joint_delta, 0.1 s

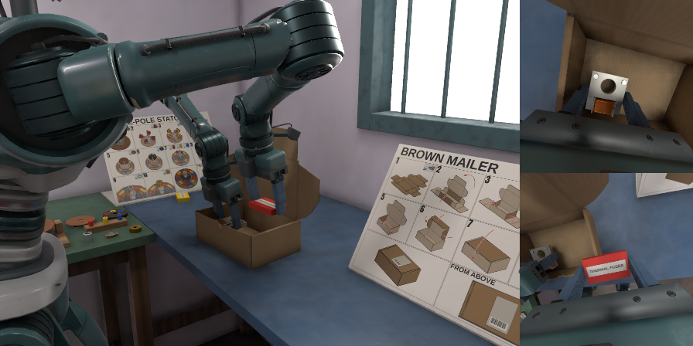R joints 103 20 -114 107 85 -64 75, 436 -35 158, 18 5 -98, 21 -98 -1, 73. L joints 93 35 -125 111 65 -60 99, 426 158 56, 21 6 -98, 22 -98 -1, 60. Torso joints 443. Base. Camera 29 -802 451, 44 86 -25, 89 -46 -2

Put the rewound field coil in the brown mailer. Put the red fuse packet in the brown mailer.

R500500499500500501496497 L465493487480462520515494
